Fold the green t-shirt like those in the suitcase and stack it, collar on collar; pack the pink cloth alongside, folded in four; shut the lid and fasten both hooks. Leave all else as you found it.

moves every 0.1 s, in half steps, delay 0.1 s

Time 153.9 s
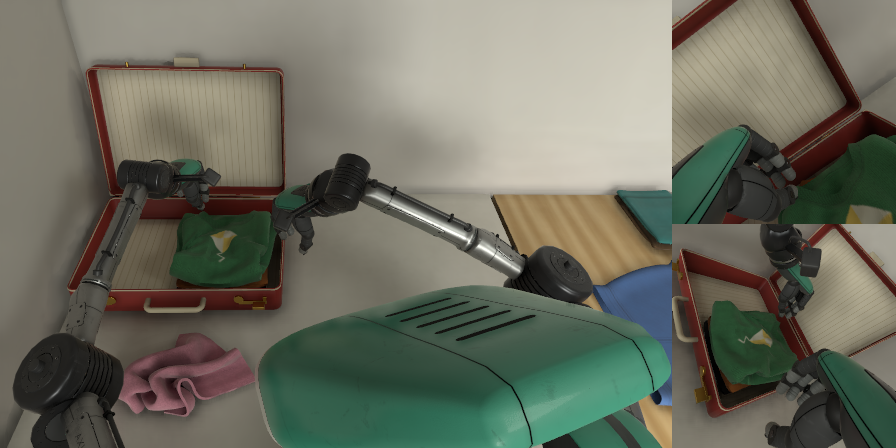C540 R487655420500600509432493573033t515523625i521571626m504571625r487571621l472573609e581639380 L436666458510596524496525403004t515462624i521443625m504444626r487443622l473441609e421645341

L445500484507500502500
L445502486506500501500
L450506487506500501500
L456508488506500501500
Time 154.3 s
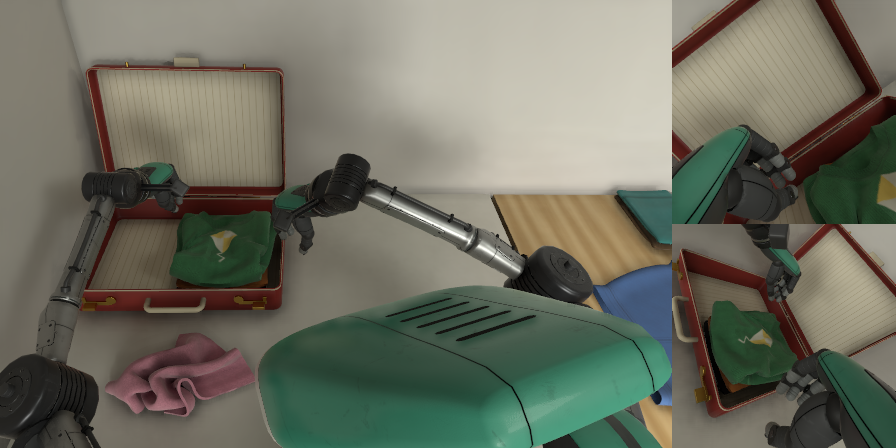C540 R487655420500600509432493573033t515523625i521571626m504571625r487571621l472573609e581639380 L424665455509595530496530405004t515462624i521443625m504444626r487443622l473441609e415647336

L465506492506500501500
L476504495
L487502499
hold
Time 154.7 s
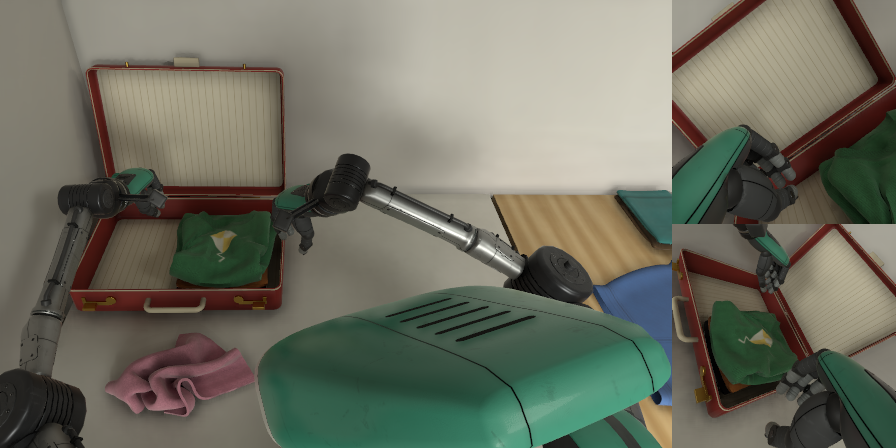C540 R487655420500600509432493573033t515523625i521571626m504571625r487571621l472573609e581639380 L416667453509594534496534406004t515462624i521443625m504444626r487443622l473441609e413649332

hold
hold
L500502502499498502500t500503500i500498500m500497500r500497500l500497500
L501508504497498503500t500508500i500492500m500492500r500492500l500493500
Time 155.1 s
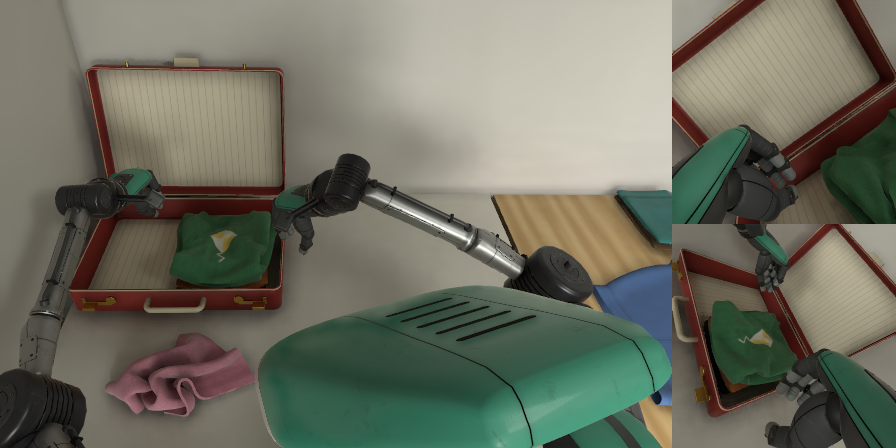C540 R487655420500600509432493573033t515523625i521571626m504571625r487571621l472573609e581639380 L415667453509594533496534406004t515462624i521443625m504444626r487443622l473441609e413649332

L503512505495498505500t500508500i500493500
L502516508493498506500l500495500
L505520511491498506500
L505524513489498507500
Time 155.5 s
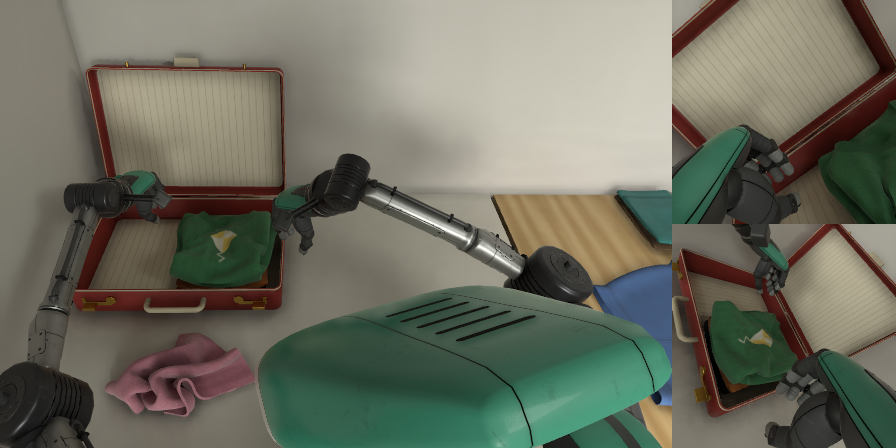C540 R487655420500600509432493573033t515523625i521571626m504571625r487571621l472573609e581639380 L416670454505595529496530405019t515470624i521436625m504436626r487435622l473434609e415649334

L505526511491500506500
L504524507495500503500
L501524506
L501526506
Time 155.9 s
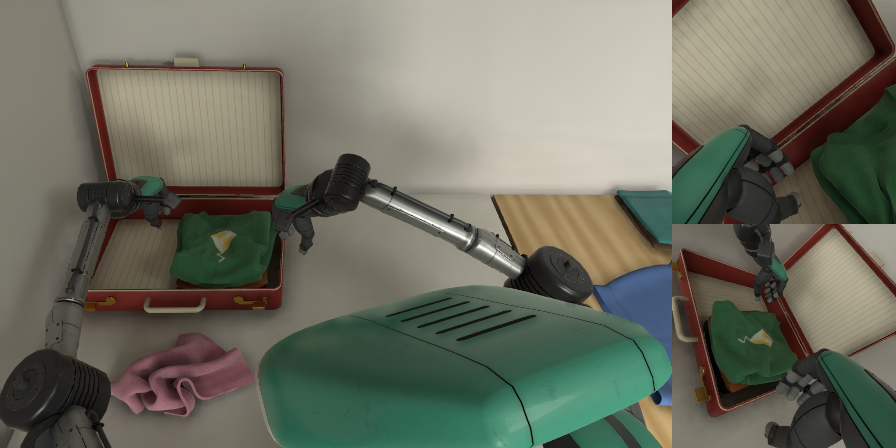C540 R487655420500600509432493573033t515523625i521571626m504571625r487571621l472573609e581639380 L416676456502597524496524403020t515471624i521436625m504436626r487435622l473434609e419648338

L503526505e502504501
L505520505
L504512501
L508508500
